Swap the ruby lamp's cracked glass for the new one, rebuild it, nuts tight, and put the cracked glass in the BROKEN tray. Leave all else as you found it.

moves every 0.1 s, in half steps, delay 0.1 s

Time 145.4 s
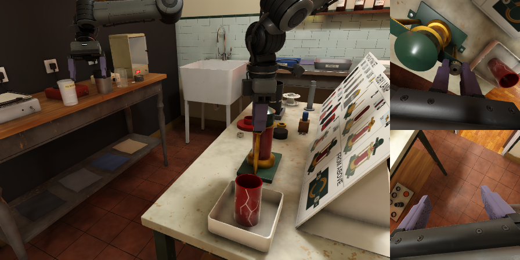C524 R407543468512582444402500479094e480487498 L542565395500600500483500401024e609470413

L501498498500610500500
L501498498500610500500
L501500498500608500500e491468480
L501500498500608500500
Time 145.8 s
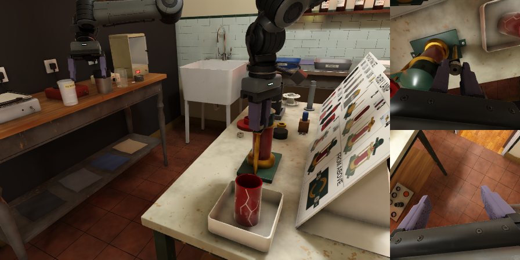C524 R407543469512582444402500480094e480487497 L542565395500600500410500457024e606463408

L501498498500608500500
L501498498499610502500
L501498498499610502500
L501498498500608500500
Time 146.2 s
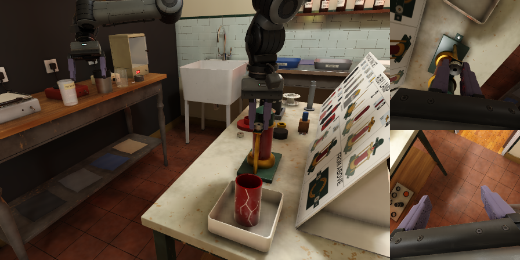C524 R407543468512582444402500479094e480487497 L542565395500600500408500539024e604457404

L501498498498608499500
L501498498500610500500
L501498498500610500500
L500498500500608500500
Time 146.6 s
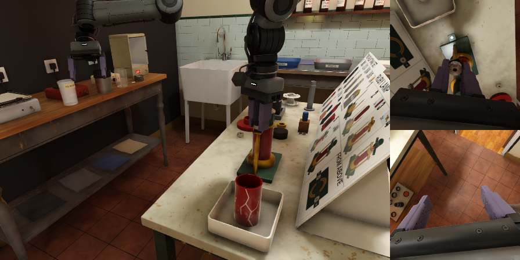C524 R407543469512582444402500479094e480487497 L542565395500600500458500591024e601452402

L500498500500608500500e476464489
L500498500500610500500
L500498500500610500500
L500498500500602500510
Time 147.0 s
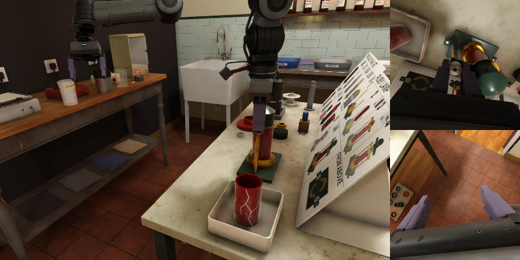C524 R407543468512582444402500479094e480487497 L542565395500600500540500592024e596445400

L501498498500562500508
hold
hold
hold
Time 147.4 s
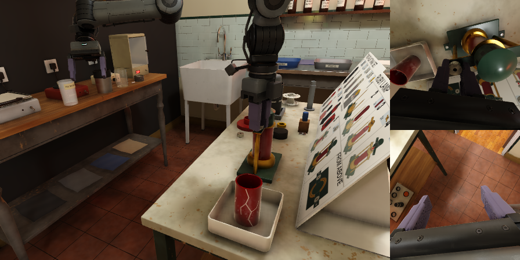C524 R407543468512582444402500479094e480487497 L542565395500600500578500562024e593441400

L499500502
L499502502500492500500
L499500502500454500500
L500500500500412500500
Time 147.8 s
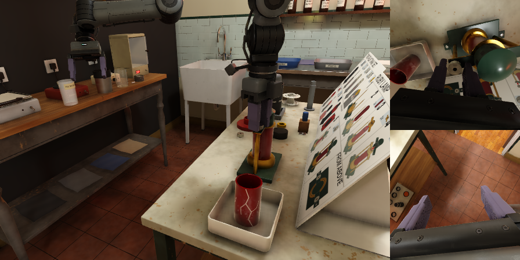C524 R407543468512582444402500480094e480487497 L542565395500600500573500568032e594443400

L503502499500394500500
L500500500500392500500
L500500500500392500500
L500500500500392500500
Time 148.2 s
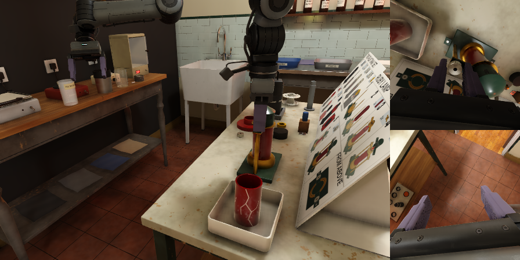C524 R407543468512582444402500479094e480487497 L542565395500600500512500599032e598448401

L500500500500390500500
L500500500498390499500
L500500500500392500500
L500502500500392500500
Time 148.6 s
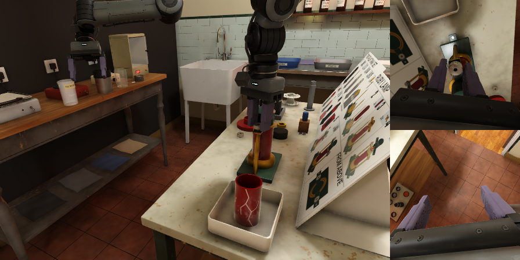C524 R407543468512582444402500479094e480487497 L542565395500600500434500575032e603455403

L500502500500392500500
L499500502500392500500
L500500500500392500500e509520513
L500500500500392500500
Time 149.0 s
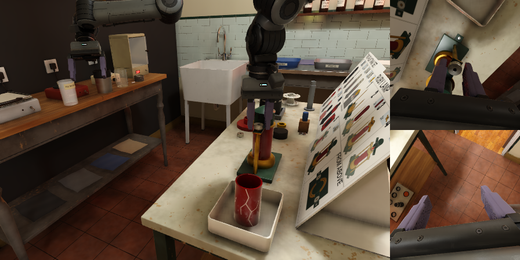C524 R407543468512582444402500480094e480487497 L542565395500600500400500490032e606462407

L500500500500390500500
L502500501500390500500
L500500500500392500500
L500500500500392500500
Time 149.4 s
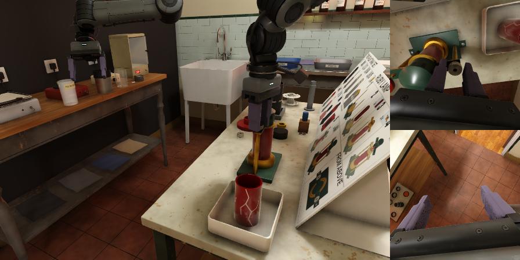C524 R407543468512582444402500479094e480487497 L542565395500600500441500419032e609468411

L500502500500392500500
L500502500500392500500
L498500499500392500500
L499500502500392500500
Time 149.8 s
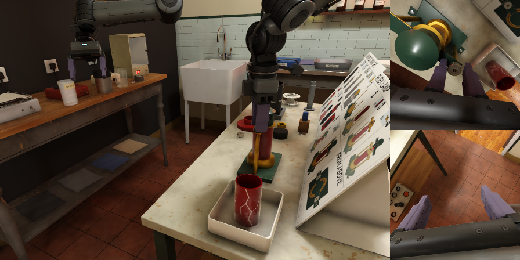C524 R407543468512582444402500479094e480487497 L542565395500600500511500401032e609472415

L499500502500390500500e500520519
L500500500500390500500
L501500498500392500500
L500502500500400500489
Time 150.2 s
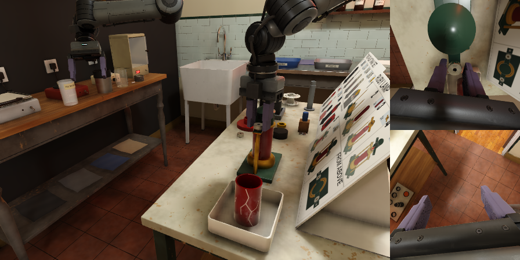C524 R407543468512582444402500479094e480487497 L542565395500600500582500442032e609477419

L500500500500438500500
L500498500500480500500
hold
hold
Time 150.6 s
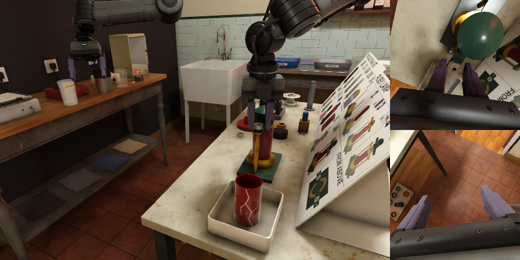C524 R407543468512582444402500480094e480487497 L542565395500600500599500487028e609480423

hold
L502502501500500500495
hold
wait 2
L502502501500548500500
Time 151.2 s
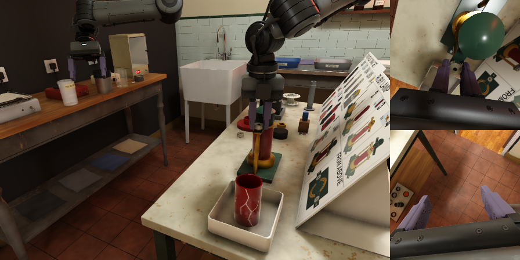C524 R407543468512582444402500480094e480487497 L542565395500600500599500487024e609480423

L502502501500594500500
L502502501500608500500
L502502501500608500500
L502502501500608500500
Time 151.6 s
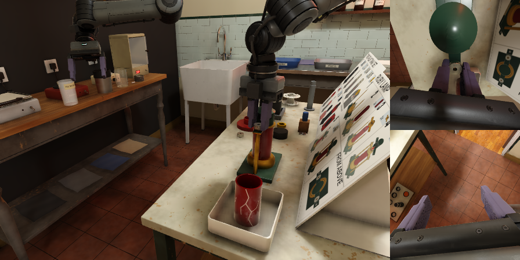C524 R407543468512582444402500479094e480487497 L542565395500600500570500428024e610477419

L503502499498610499500
L503502499498610499500
L503502499498608499500
L503500499498608499500e492472476
